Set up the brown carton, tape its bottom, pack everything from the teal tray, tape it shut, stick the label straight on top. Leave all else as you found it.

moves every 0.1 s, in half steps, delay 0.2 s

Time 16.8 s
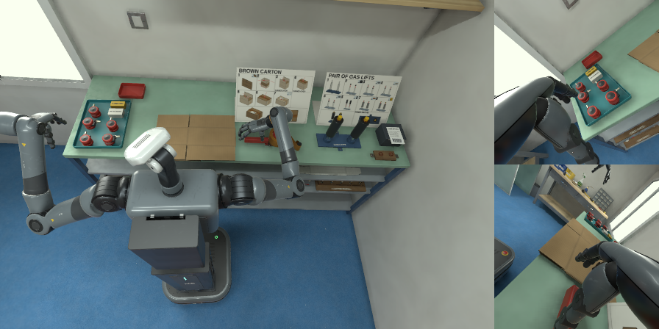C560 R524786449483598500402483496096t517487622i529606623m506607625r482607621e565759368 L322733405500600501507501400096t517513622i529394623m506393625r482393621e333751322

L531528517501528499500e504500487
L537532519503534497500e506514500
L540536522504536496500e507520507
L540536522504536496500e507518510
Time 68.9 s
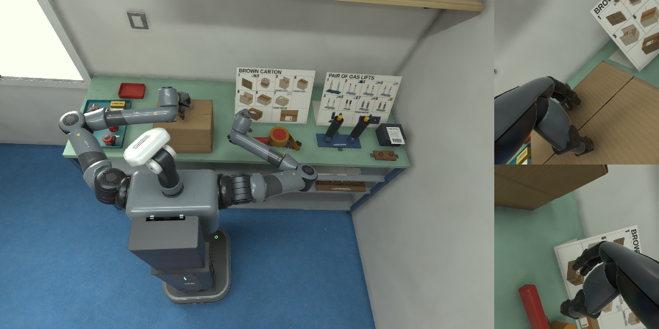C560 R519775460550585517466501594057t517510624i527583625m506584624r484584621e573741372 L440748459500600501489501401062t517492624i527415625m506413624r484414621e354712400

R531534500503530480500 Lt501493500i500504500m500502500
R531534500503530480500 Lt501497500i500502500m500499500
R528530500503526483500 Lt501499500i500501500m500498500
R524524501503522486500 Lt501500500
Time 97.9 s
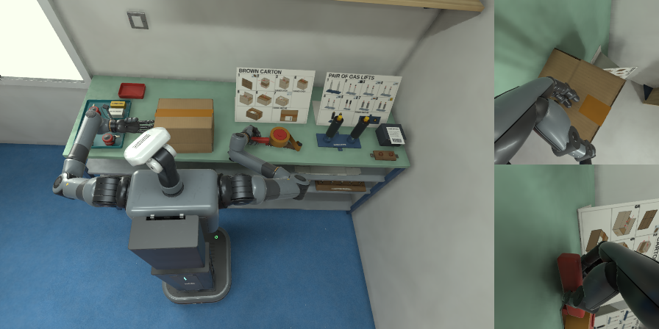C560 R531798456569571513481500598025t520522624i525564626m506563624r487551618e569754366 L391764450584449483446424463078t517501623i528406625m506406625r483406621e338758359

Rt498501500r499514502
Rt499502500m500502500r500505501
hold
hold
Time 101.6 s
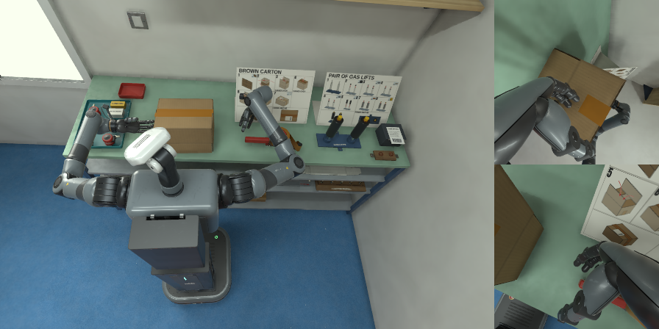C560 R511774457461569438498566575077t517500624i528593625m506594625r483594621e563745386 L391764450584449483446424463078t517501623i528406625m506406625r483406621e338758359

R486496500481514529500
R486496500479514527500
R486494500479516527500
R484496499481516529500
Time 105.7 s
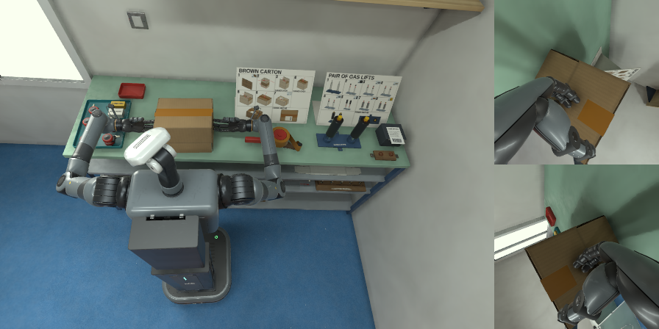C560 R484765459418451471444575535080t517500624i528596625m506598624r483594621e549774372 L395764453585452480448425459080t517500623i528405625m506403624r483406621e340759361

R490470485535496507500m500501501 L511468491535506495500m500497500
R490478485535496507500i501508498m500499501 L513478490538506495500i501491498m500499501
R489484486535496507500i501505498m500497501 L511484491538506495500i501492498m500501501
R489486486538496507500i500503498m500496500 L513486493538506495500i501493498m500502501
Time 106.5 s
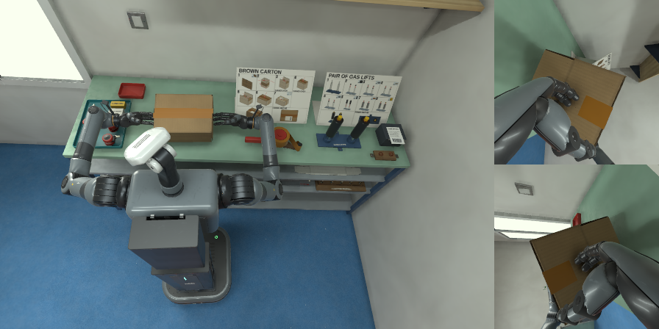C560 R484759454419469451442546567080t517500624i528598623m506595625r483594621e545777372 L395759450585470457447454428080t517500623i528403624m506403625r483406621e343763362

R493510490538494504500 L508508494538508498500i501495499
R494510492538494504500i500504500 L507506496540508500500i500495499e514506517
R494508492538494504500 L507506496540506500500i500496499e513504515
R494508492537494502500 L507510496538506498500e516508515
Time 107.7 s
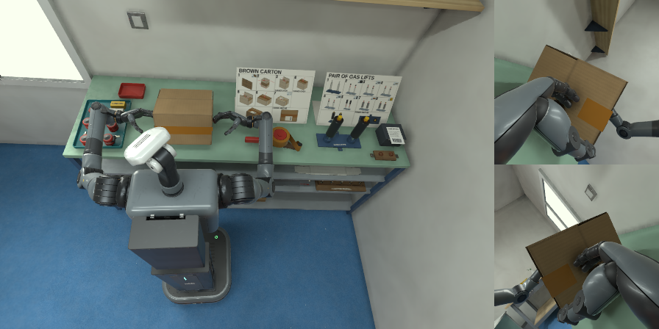C560 R485768452424520438435477572077t517500624i528593626m506594625r483594621e538779377 L394768450578520441437523426077t517500623i528407624m506407624r483406621e353766373

R496510499537494497500i501507498 L504508504538510504500
R497510500538494495500 L503508506538510504500
R497510500538494495500i501508498 L503508506538508504500
R497508500537494494500 L504508504538508504500i501492498
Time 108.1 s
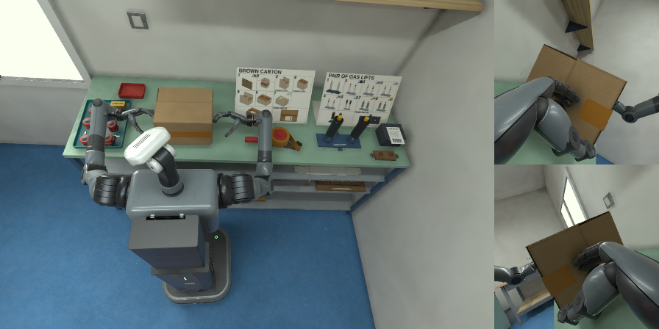C560 R485771452427538443432459561077t517500624i528593625m506594625r483594621e536778379 L394771451574538444432541438077t517500623i528408626m506406624r483406621e355765377

R497508500537494494500 L504508504537508505500m500500501
R497508500537494494500i501508499 L501508504537508505500i501492498
R496508501537496494500i501508499 L501508504537508505500
R497506503538496492500 L503506506537506505500
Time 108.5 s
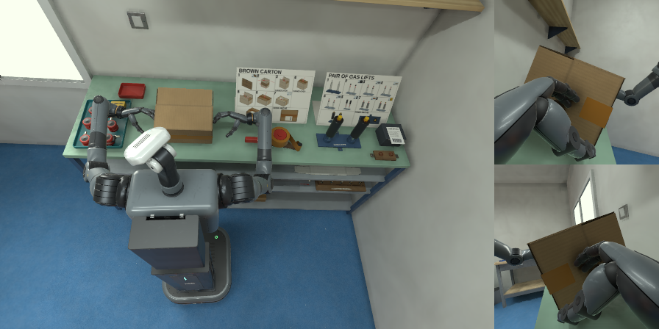C560 R486774453430553452429448547078t517500624i528594624m506594625r483594621e536778380 L394773452570553453429552453077t517500623i528406625m506407625r483406621e356765379

R499506501538496492500 L503504506538506507500e494496500
R499504501537498491500 L503504506538506507500i501492498m500498500
R499504501537498491500 L503504506538506507500
R499504501537498491500 L503504506538504507500
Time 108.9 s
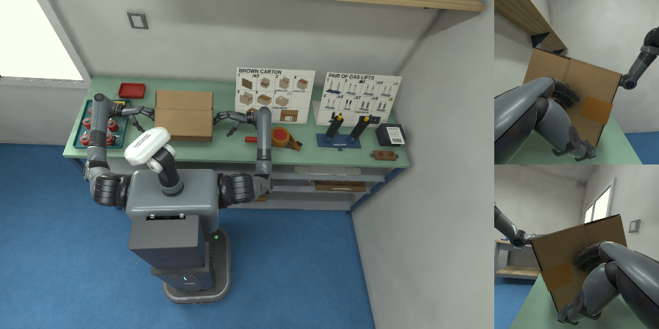C560 R486776454434568468425441530078t517500624i528594624m506594625r483594621e536778380 L393775454566568467425559471077t517500623i528406625m506407625r483406621e356764380

R499506501537498491500 L503504506537504508500
R499506501537498491500i501507499 L503504506537504508500i501494499
R497508500538498490500 L503508503538504507500
R497512500538500490500 L503512503538502507500i500495499m500498499
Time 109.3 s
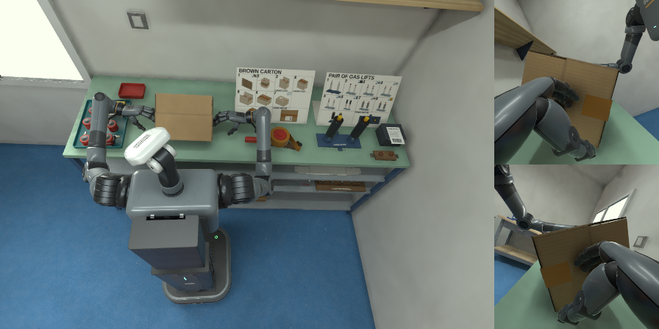C560 R486778456439579490420440510078t517500624i528594625m506594625r483594621e537779378 L393777457560579489420560493078t517500623i528405624m506407625r483406621e355765378

R499514499537502491500 L503514503537502508500
R499516499537502491500 L503516503537502508500i500496500
R497518500537502491500 L504516504538500507500m500497500
R497520500535502490500m500500499 L504520504535500507500i500497500
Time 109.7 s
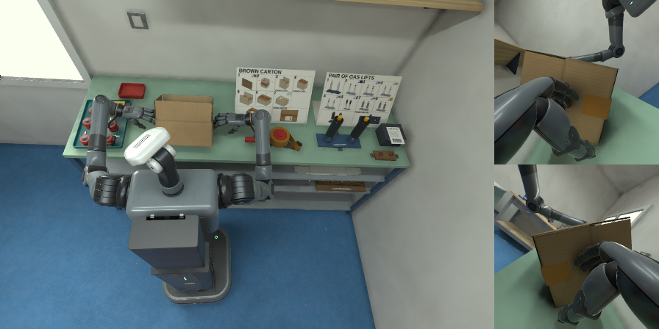C560 R487781457444582511417444496078t517500624i528595625m506594625r483594621e537781373 L392780458556582508417556507078t517500623i528404624m506407624r483406621e355768374

R497524500531502491500 L503524503531500505500
R497530500527502493500 L503528503528500505500i500498499m500496500
R497528500520502494500i501506499 L504528501520500505500
R499522499513502496500 L504524501513500504500
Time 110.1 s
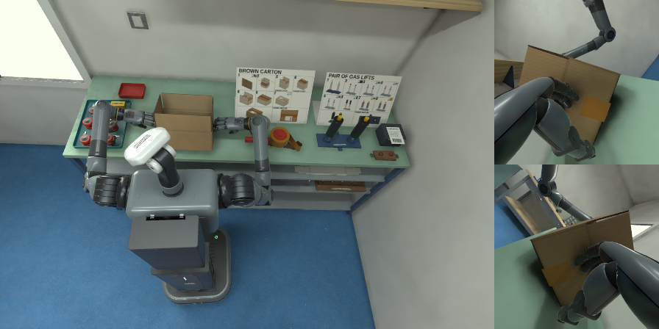C560 R487787458450580533414452484078t517500624i528595625m506593624r483594621e537784366 L392786460552580530415548521079t517500623i528404624m506407624r483406621e356772369

R497514497507502498500i500505499 L504514499509500503500i500499500
R496504499503500500500m500502500 Li500500501
Rm500502501 Li500501500m500495500
Ri500504499m500503501 Li500501500
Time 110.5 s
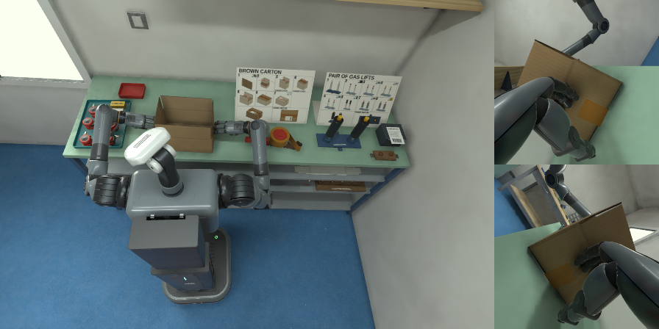C560 R487789458451579537413454483078t517500624i528595625m506593624r483594621e536785364 L392788460551579534414546523078t517500623i528404625m506407624r483406621e357773367

R499500499t500502500i500501500m500498501r500498500 L501500501t500496500i500501500m500500501r500503500
R510492498497500500500t500505500i500496500m500495500r500495500 L484496502499498501500t500494500i499506500m500504500r501506500
R525480500494500503500i500495500 L463492500496494501500t500494500
R530458498487502507500t500505500m500495499r500495500 L448490499492486503500m500504499r500504500
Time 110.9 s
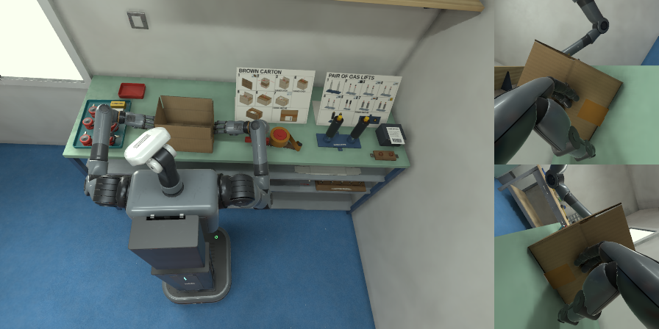C560 R488788458451579536413454483075t517501624i528595625m506591625r483593621e537784364 L391788460551579534414546522074t517498623i528406625m506407625r483409621e356773367

R524440498480502509500t500505500i499495500m500495500r500495500 L443488501490478504500t500496500m500501500
R516426498475502512500t500505500i499495500m500495500r500495500 L443486501486472506500t500490500i500505500m500503500
R508420500472504514500t500504500i499495500m500495500r500495500 L448486499483468506500t500500501i500502500m500502500
R504418501470504516500t500504500i499495500m500495500r500495500 L449486501483468506500t500502500
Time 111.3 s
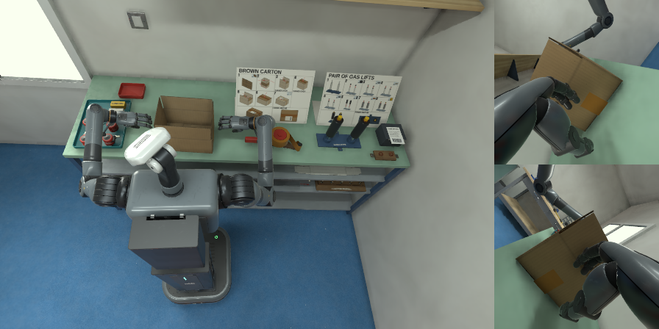C560 R493774457445580524417445493061t517508624i527587625m506584625r484586621e540781369 L377785460542584534410544501061t517489623i527413625m506412624r484412621e352771364

R503420500470502516500t500504500i499495500m500495500r500495500 L449486501486468506500
R503434500476502513500t500504500i500495500m500495500r500495500 L449488501486470506500
R503450500482502510500t500504500i500495500m500495500r500495500 L448488502483470506500
R501472499489502506500t500504500i500495500m500495500r500495500 L449488503483468506500
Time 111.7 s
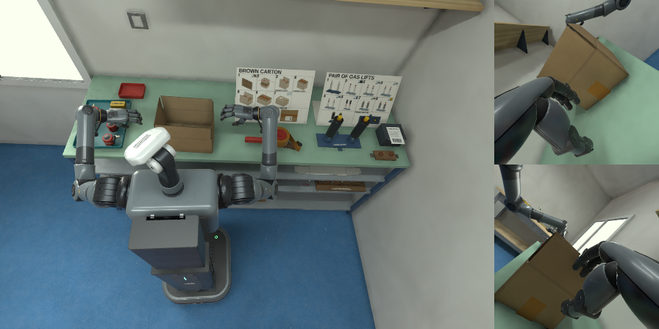C560 R494759457438578511422437506052t517512624i527582625m506579625r484580621e542777376 L367782460531589533411540478064t517493623i527413624m506413624r484412621e348769359

R500490500t500504500i500495500m500495500r500495500 L451488502483468506500e479482482
Rt500504500i500495500m500495500r500495500 L449486501484468504500
Rt500504500i500495500m500495500r500495500 L449486501486468506500
Rt500504500i500495500m500495500r500495500 L448488502485468507500
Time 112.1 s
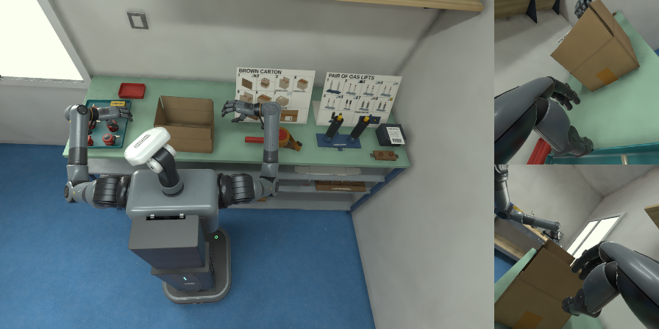C560 R494755456436576507424436510041t517516624i526576625m506572625r485574621e542776377 L355780460521594527418532452064t517494623i527413624m506413624r484412621e343766356

Rt500504500i500495500m500495500r500495500 L449488503483470506500
Rt500504500i500495500m500495500r500495500 L449488503483470506500
Rt500505500i500495500m500495500r500495500 L448488502483468506500
Rt500505500i500495500m500495500r500495500 L448488502485468507500
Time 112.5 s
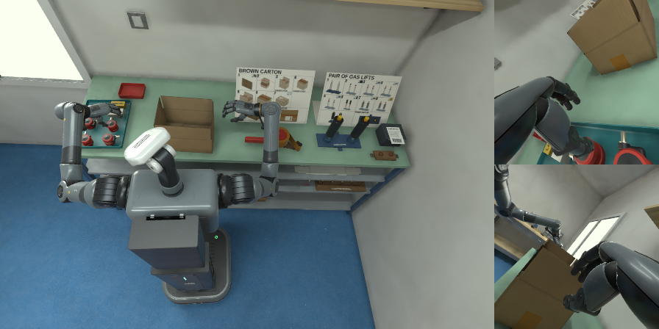C560 R494755457436576508424436510031t517521624i526570625m506566625r486568621e542776377 L343777461511598519431521430064t517494623i527413624m506413624r484412621e340761355

Rt500505500i500495500m500495500r500495500 L448486502485468507500
Rt500505500i500495500m500495500r500495500 L449486503483470506500
Rt500505500i500495500m500495500r500495500 L451488502484470504500
Rt500505500i500495500m500495500r500495500 L458490503489474506500
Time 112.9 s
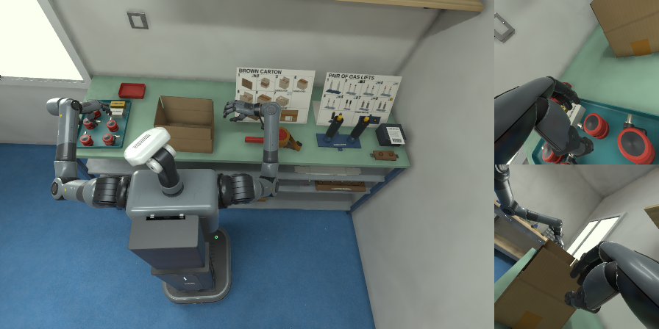C560 R494755456436576508424436509019t517526624i525564625m506560625r486562621e542776377 L331774461504600507450508414064t517494623i527413624m506413624r484412621e337756357

Rt500505500i500495500m500495500r500495500 L466492503490480504500
Rt500505500i500495500m500495500r500495500 L480496500493488504500
Rt500505500i499495500m500495500r500495500
Rt500505500i499494500r500495500
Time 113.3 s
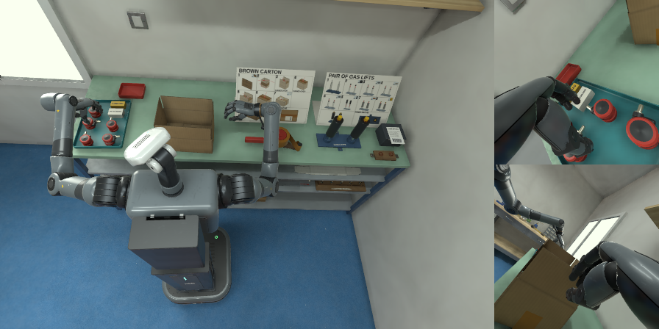C560 R494755456436576508424436509007t517532624i524558625m506554625r487556621e542776377 L324773461500600500464500407064t517494623i527413624m506413624r484412621e335753359

Rt500505500i500495500
Rt500505500
Rt500505500 B508500500
Rt500504499i500497499m500499499 B522500500
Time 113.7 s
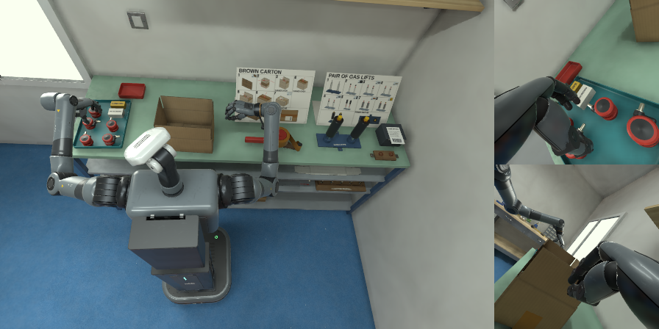C560 R494755456436576508424436509000t517538624i524552625m506551625r487552621e542776377 L324773461500600500464500407064t517494623i527413624m506413624r484412621e335753358

Rt501514495i499491497m500496498 B533500500
Rt502521491i499487494m500494497 B533500500
B522500500
Rt502511496i499492497m500498499
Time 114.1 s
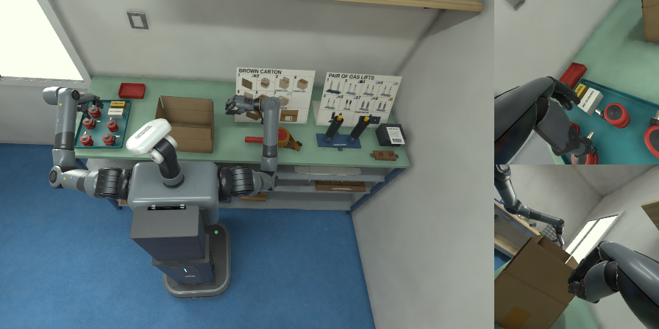C560 R493756469436577507424436510000t516542623i524551625m506550624r487551621e541776389 L323773474500600500464500407064t517494623i527413624m506413624r484412621e334753370

Rt501502499i500498499m500500499
Rt501500499i500499499m500501500
Rt500500499
hold
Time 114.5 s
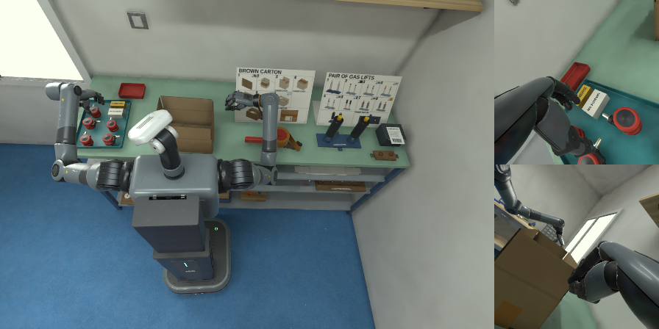C560 R493754469436576508424435509000t516541623i524552625m506550624r487551621e541776391 L323772473500600500464500407064t517494623i527413624m506413624r484412621e334753372

hold
Ri500498500m500499500
hold
hold
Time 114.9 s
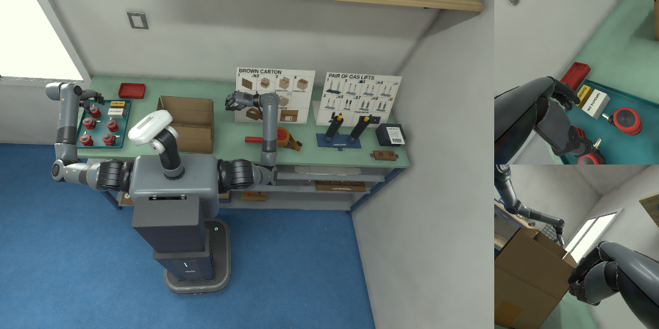C560 R493755471436576507424436510000t516540622i524552624m506550624r487551621e541776391 L323773475500600500464500407064t517494623i527413624m506413624r484412621e334753372

hold
Ri500498499 L510506481494492497500i500501500r500501500
Rt501503500 L521510456489484494500
L530512432486480492500
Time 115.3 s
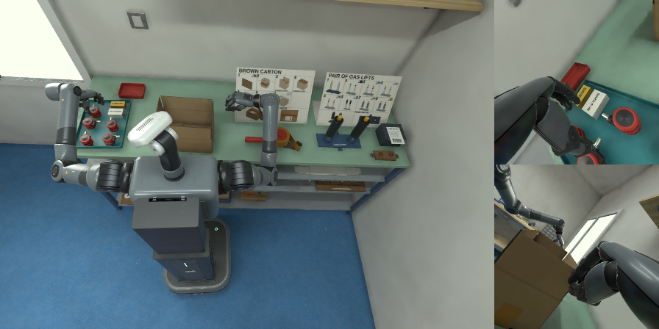C560 R493755471436577508424436510000t516540622i524551625m506550624r487551621e541776391 L324773473501600498466498406064t517494623i527413624m506413624r484412621e334753371

L537516419483474489500
L539520415480472489500
L537522419480474489500
Ri500497499 L533518432483478489500
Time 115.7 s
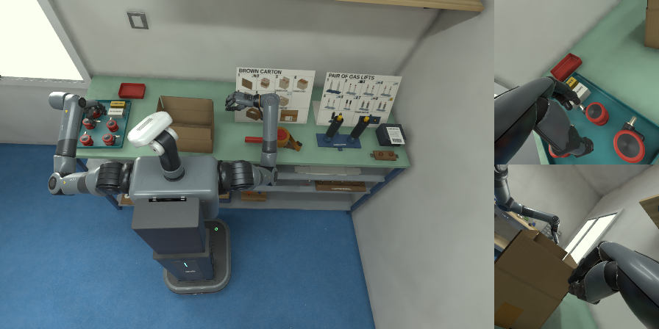C560 R493755470436576508424436510000t517541623i524552625m506550624r487551621e541776391 L332777456509599487484488402064t517494623i527413624m506413624r484413621e334758356

L523512447486482492500
L512506470490490496500
hold
hold
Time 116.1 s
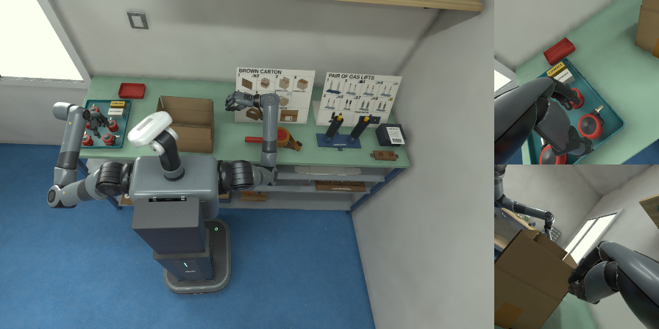C560 R493755470436576508424436509000t517541623i524552625m506550624r487551621e541776391 L337780444517596479496480402064t517494623i527414624m506413624r484413621e336760347

L501500501500500500500
hold
L500504500t500502500i500498500m500498500r500498500
L500524500
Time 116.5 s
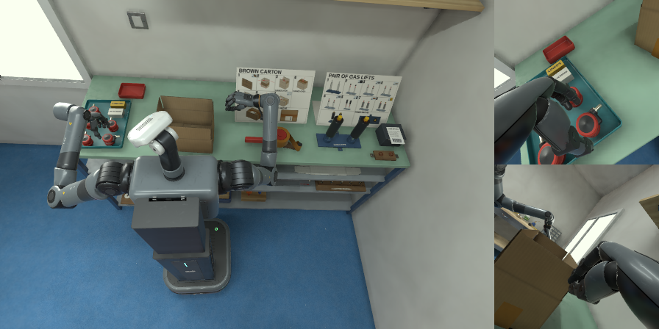C560 R493755470436576508424436510000t517541623i524552625m506550624r487551621e541776391 L338780444517596479496479402064t517494623i527414624m506413624r484413621e335760348

L500544500
L501552501
L501552501
Rt500502499i500498499 L500544500
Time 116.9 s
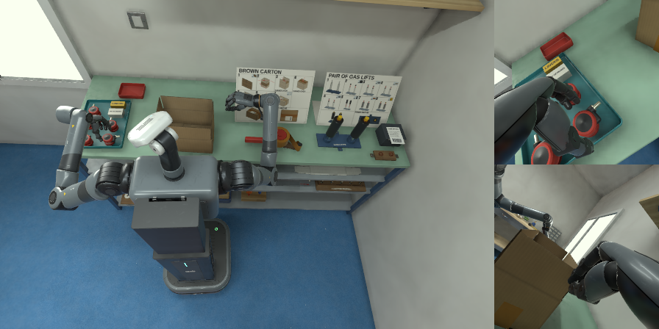C560 R493755470436576508424436510000t517541623i524552625m506550624r487551621e541776391 L338789445517596479496479402067t517495623i527412625m506411624r484411621e337762346

L501534499
L501518499
L500506500
hold
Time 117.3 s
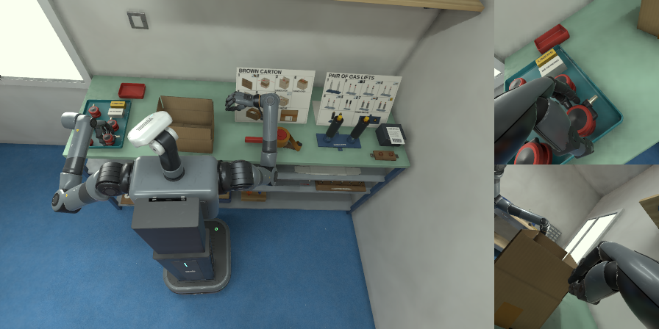C560 R493755470436576508424436510000t516541623i524552624m506550624r487551621e541776391 L338795444517596479496479402067t517495623i527412625m506411624r484411621e339764345

hold
Rt501503500i500497500 Lt500496500i500504500m500503500r500503500
Lt500494500i499506500m500505500r500505500
Ri500497499 Lr500505500
L500498500t500495500i499505500m500505500r500505500
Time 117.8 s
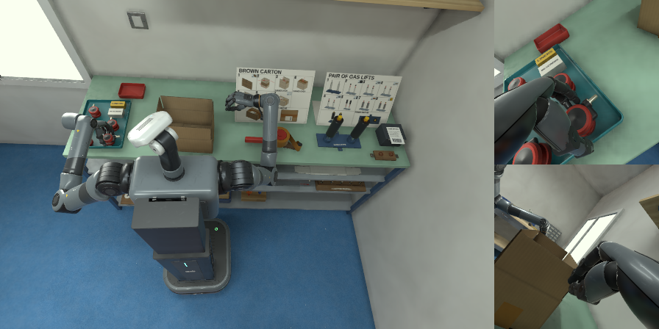C560 R493755470436576508424436510000t517541623i524552625m506550624r487551621e541776391 L338795445517596479496479402062t517492623i527415625m506413624r484414621e339764345

Lt500495500i499505500m500505500r500505500
Li500505500m500505500r500505500
Lt500496500i500501500m500505500r500505500
Lt500501500m500505500r500505500
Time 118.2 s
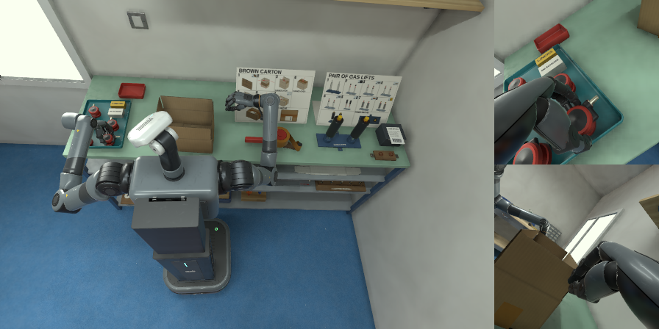C560 R493755470436576508424436510000t517541624i524552625m506550624r487551621e541776391 L338795445517596479496479402051t517488623i527420625m506419624r484420621e339764345

Rt500502499 Lm500505500r500505500
Lm500501500r500505500
Lt501492500i500503500r500502500
Lt501485499i500506500m500501500
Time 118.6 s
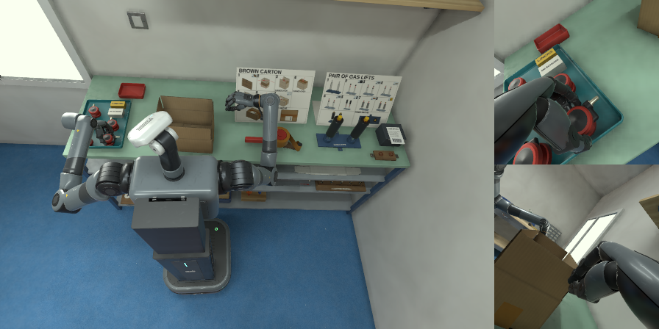C560 R493755470436576508424436510000t517541623i524552625m506550624r487551621e541776391 L338795445517596479496479402051t517489623i527420625m506424625r485426621e339764345

L500496500t501482498i499508499m500503499
L504478501i499509499m500504499
L511454506t501485498i499511499m500507499r500502500
L530434507
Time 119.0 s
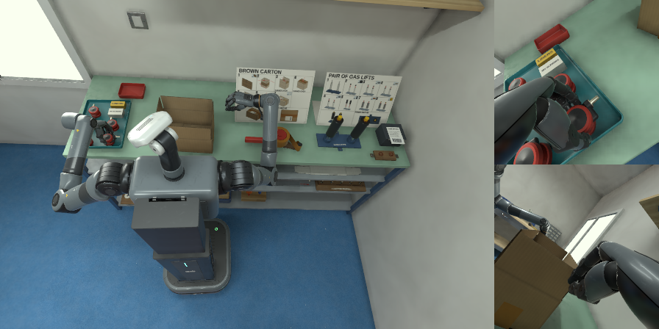C560 R493755470436576508424436510000t516541623i524552625m506550624r487551621e541776391 L338793445517596479496479402047t516484623i527420625m506422625r485426621e338764345

L550426506500504500500
L564428506497510500500t502485498
L571432505496516499500
L574434505494526497500
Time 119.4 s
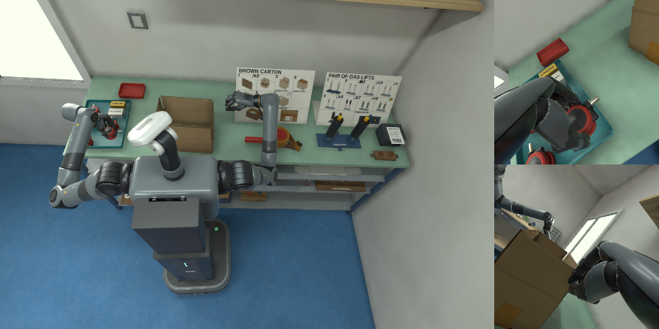C560 R493755470436576508424436510000t516541623i524552625m506550624r487551621e541776391 L348778446516596478493479403046t516484624i527420625m506423625r485428621e336761350

Rt501503499 L575434506493532496500
L575436506491534497500e484458562
L574436505491534497500e481444560
Rt500502499 L574436505491534497500e484436562
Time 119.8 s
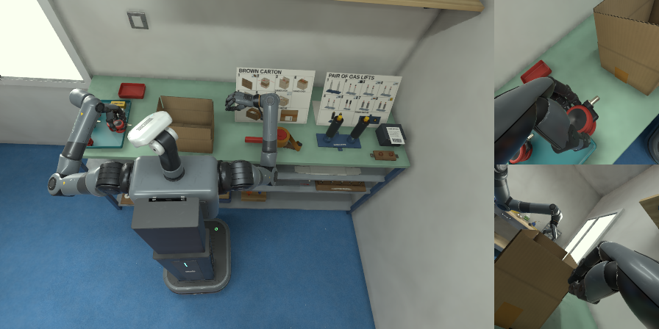C560 R493755470436577508424436510000t517541623i524552625m506550624r487551621e541776391 L365764447511595470471474408046t516484624i527420625m506423625r485428621e333754363

L575436506493534496500e489434562
L575436506493534496500e495428565
L574438505493534496500e504430568
L574444505493534496500e514448566
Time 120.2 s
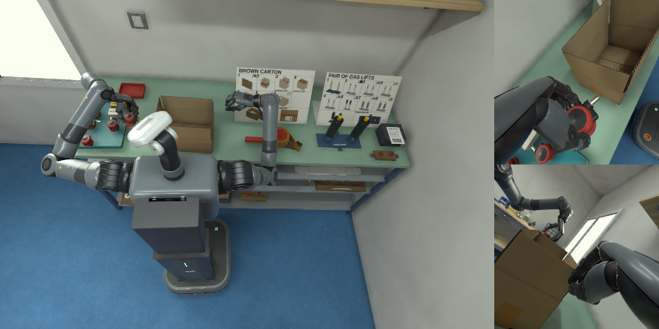C560 R493755470436577508424436510000t516540623i524552625m506550624r487551621e541776391 L383748448502592461445469423046t516484624i527420625m506423625r485428621e330739377

Rt501503500 L575454506493534496500e525456572
L576468505493534499500e529466568
L576482505494534497500e535472565
L576492505493534496500e536480558
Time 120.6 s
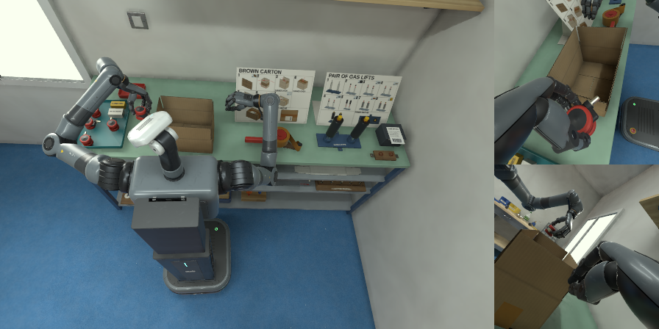C560 R493755470436577508424436510000t517541623i524552625m506550624r487551621e541776391 L397739449494590457429466439046t516484624i527420625m506423625r485428621e335729392

L575498503493532496500e542488557
Rt500502499 L578504503494530497500e545488555
L581508503496524499500e547488552
L588514505496516499500e547496546
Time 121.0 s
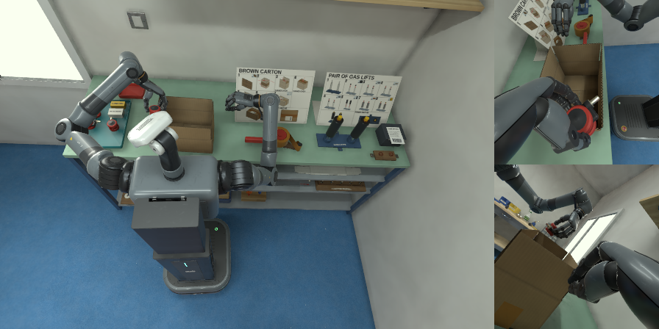C560 R493755470436577508424436510000t517541623i524552625m506550624r487551621e541776391 L414739450485588454415465461046t516484624i527420625m506423625r485428621e344725405

L589522503499508499500
L578522503
L558520501t503485498m500507498
L531512500
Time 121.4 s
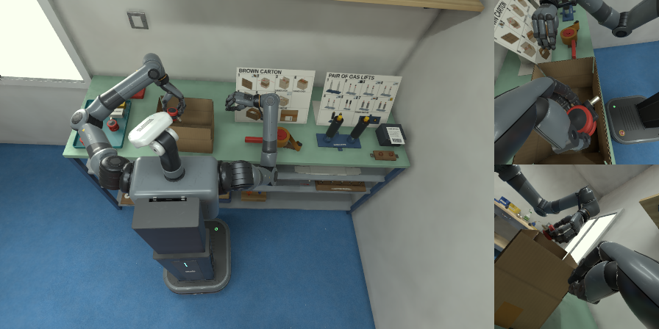C560 R493755470436576508424436510000t516540623i524552625m506550624r487551621e541777391 L434744451481587454412464469046t516484624i527420625m506423625r485428621e355725415

hold
hold
Rt501503499 L499500499
hold
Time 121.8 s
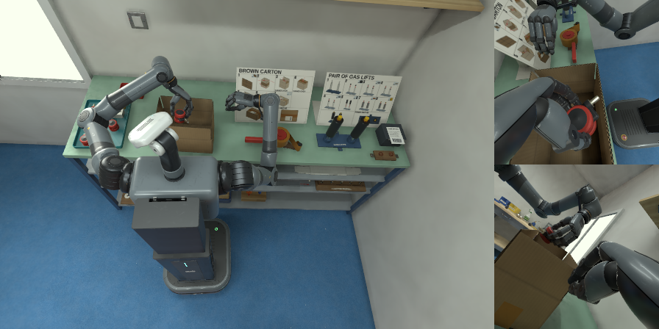C560 R493755470436576508424436510000t516540623i524552625m506550624r487551621e541777391 L437745451481587454412465468046t517485624i527420625m506423625r485428621e358726416

Le491468497
L500500500e480436492
Rt500502499e501498499 Le481426490
L499500499e486432489
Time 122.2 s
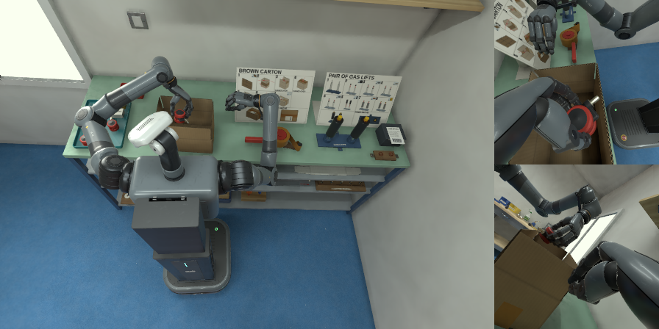C560 R493755470436576508424436509000t517541623i524552625m506550624r487551621e541776391 L437745451481587454412465468046t517485624i527420625m506423625r485428621e355719416

Le494428489
Le500426489
Rt501503500 L497500500e501434487
L497498500500500500500e504438487
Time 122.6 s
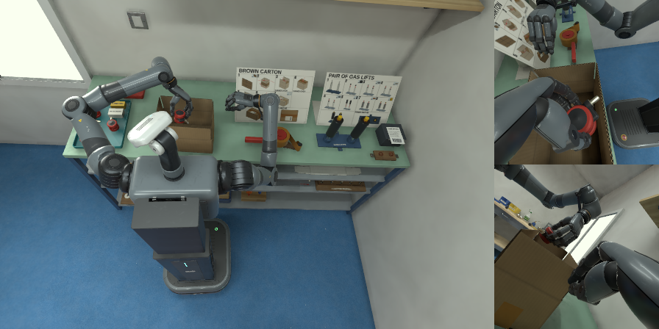C560 R493755470436576508424436510000t516540623i524552625m506550624r487551621e541777391 L437745451482587454412465468046t517485624i527420625m506423625r485428621e354703413

Le507454490
hold
hold
hold
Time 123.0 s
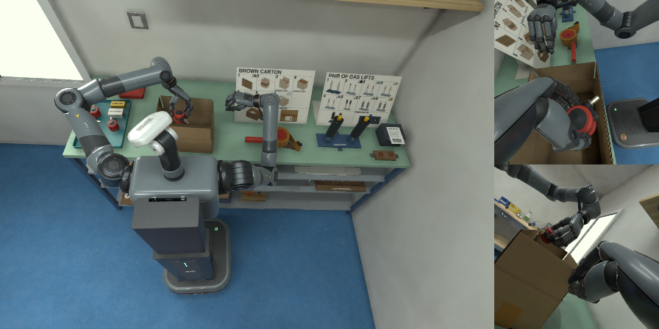C560 R493755470436576508424436510000t517541624i524552625m506550624r487551621e541776391 L437745451482587454412465468046t517485624i527420625m506423625r485428621e355694411

Rt500502499
L500500500
L503518500
L508542500
L513568498t501485498
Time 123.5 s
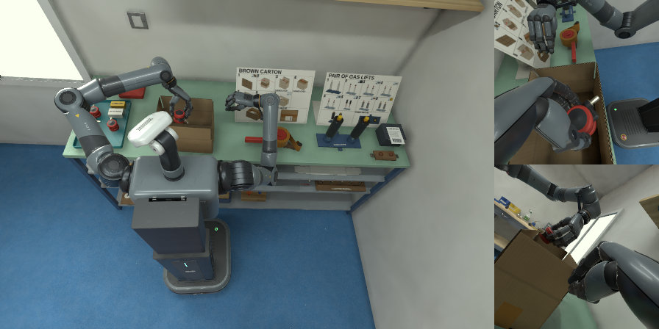C560 R493755470436576508424436510000t516540623i524552625m506550624r487551621e541776391 L437746451482587454412465468046t517485624i527420625m506423625r485428621e355695411

L514586500e510526515
L517594500
L518596498
Rt501503499 L518596498
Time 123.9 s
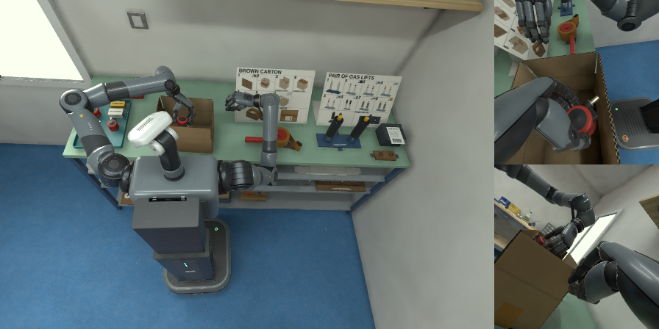C560 R493755470436577508424436510000t516540623i524552625m506550624r487551621e541776391 L440762451481587454412464469046t517485624i527420625m506423625r485428621e357701415

L517592500501498499500e519538518
L514582500e517530514
L510568498
Rt500502499 L506550497
